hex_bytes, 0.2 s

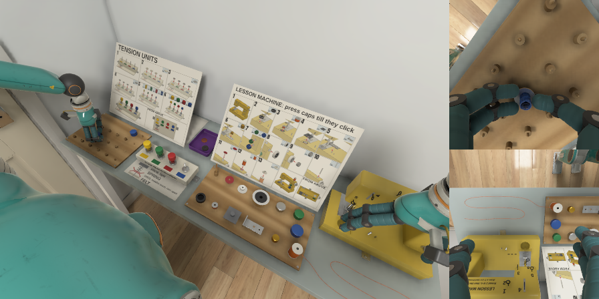R 339 411 142, 0 100 0, -90 0 44, 126, tips 0 -75 146, 12 74 147, -12 74 147. L -468 643 604, 0 100 0, -18 0 98, 14, tips 0 18 130, 12 -14 131, -12 -13 131. Base. Camera 656, 4 75 66, 100 -6 0

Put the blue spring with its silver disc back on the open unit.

8008008008008008000008008008008008008008008008007B47CE75E800800800EB0800800800800800800800800800800800800
